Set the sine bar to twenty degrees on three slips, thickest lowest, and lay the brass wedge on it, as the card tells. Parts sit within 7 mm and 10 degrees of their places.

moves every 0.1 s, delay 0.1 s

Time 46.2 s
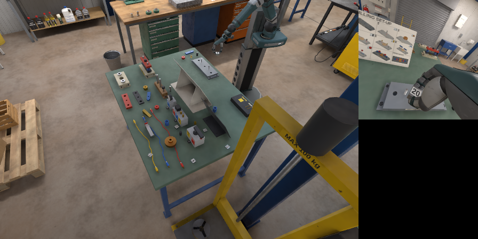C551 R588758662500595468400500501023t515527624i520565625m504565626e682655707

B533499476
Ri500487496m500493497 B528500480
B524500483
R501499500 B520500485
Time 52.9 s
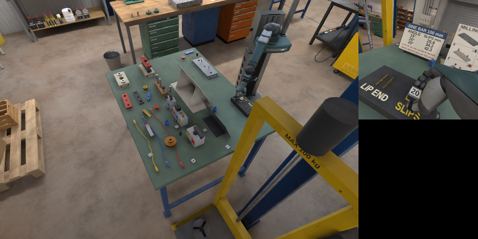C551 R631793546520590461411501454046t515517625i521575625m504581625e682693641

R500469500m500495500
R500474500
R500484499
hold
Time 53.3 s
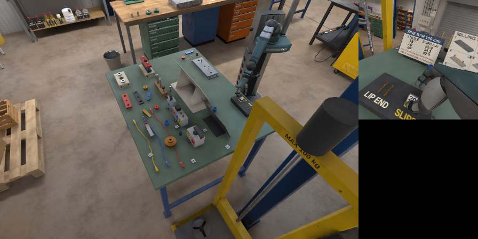C551 R631782546520590461411500454044t515517625i521575625m504577625e684686644

hold
hold
Ri500502500m500499500
Rt499493501i499509502m500490497
Rt499483501i497520501m501475480
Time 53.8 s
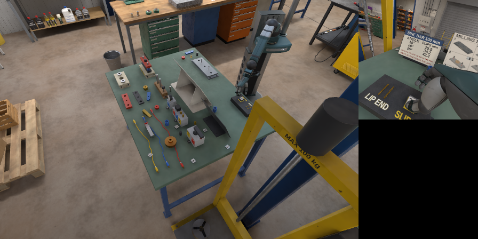C551 R631780546520590461411501454044t515517625i521576625m504576625e684686644

Rt500475499i496523499m502469459
Rt501478498i496521497m502478459
Rt501485497m501491472
Rm501499487
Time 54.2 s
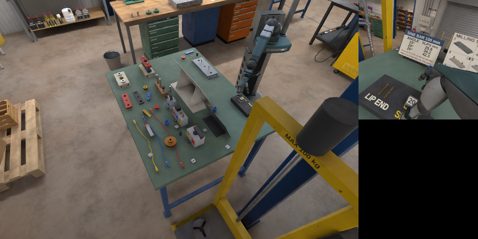C551 R631780546520590461411501454066t515492624i516602625m506544584e684686644

Rt500497499m500500493
hold
hold
hold
R512503494500497500500t500508502i500492502
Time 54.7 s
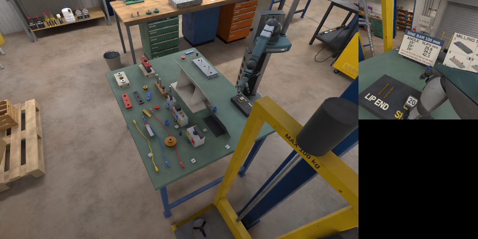C551 R631780546520590461411501454072t515488623i516605624m506543574e684686644

R525507487500495501500t500516501i499484500
R538509480501492501500t500516499i500484498
R545508478501491501500t500512496i500488494
R549506477500491501500t500510490i501487483
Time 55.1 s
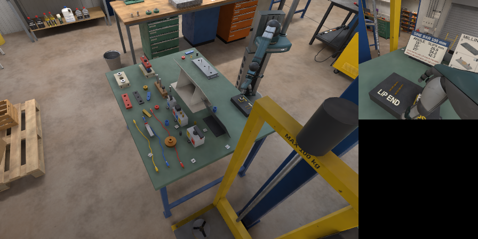C551 R640783541522590463414500449051t516501624i515590625m506543574e687687641

R551504478500491501500t500511484i500489485
R552502479500490501500t500510486i500492489
R553501480500490501500t500504492
R553503481500490501500t500503496
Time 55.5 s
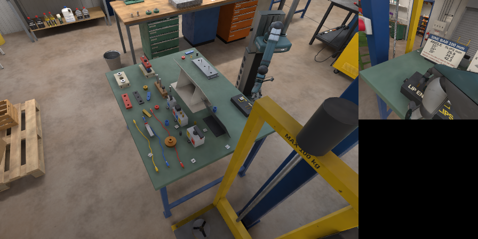C551 R663785531526591467423499436029t516516608i516576608m506543574e698688636

R552506481500490501500t500500501i500498499
R551512482500491501500t500504499i501495498m500500498
R550518484500491501500t500501500i500499500m500501500
R547525487500492501500t501502499i500501501m500500501
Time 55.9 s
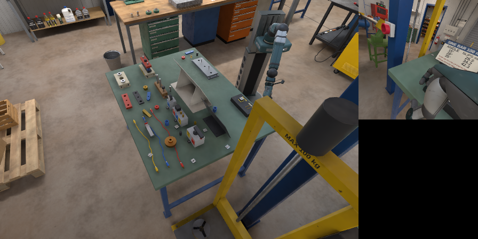C551 R684788524528592472433498426025t516518607i517573606m506544573e706692631

R542528489500492501500m500500501
R533526492500494501500
R523520495500496500500
R512511498
